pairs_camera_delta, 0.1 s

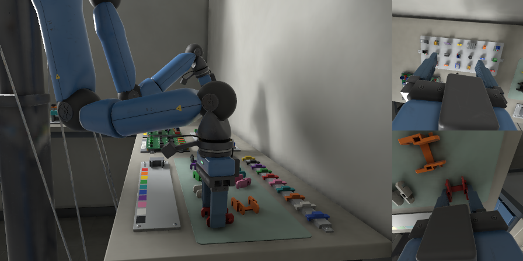R 34 166 587, -2 99 17, 24 17 -96, 46. L 73 -129 1308, 36 87 33, 7 33 -94, 94. Base. Camera 278, 2 -98 -17

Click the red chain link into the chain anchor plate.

R: position x=+0 y=-1 z=+0 grip=-39 | L: position x=+0 y=+0 z=+0 | base forward=+0 left=+0 turn_left=+0.0
